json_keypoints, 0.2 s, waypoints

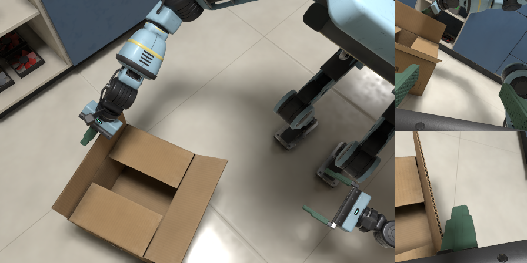R 713 -496 371, 70 -14 -70, 22 -89 40, 0. L 343 91 415, 18 -98 -7, -95 -19 25, 110. Camera 783 25 1332, -32 -29 -90, -72 70 3
{"right": {"points": [628.8, -478.9, 454.4, 710.8, -487.1, 366.6, 715.1, -504.9, 374.5]}, "left": {"points": [322.0, 208.9, 423.7, 281.3, 78.8, 431.3, 404.8, 103.3, 399.0]}}

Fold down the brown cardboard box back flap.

{"right": {"points": [628.9, -473.1, 438.9, 711.0, -482.8, 351.4, 715.3, -500.6, 359.7]}, "left": {"points": [321.9, 209.0, 423.7, 281.2, 79.0, 431.2, 404.8, 103.4, 399.0]}}
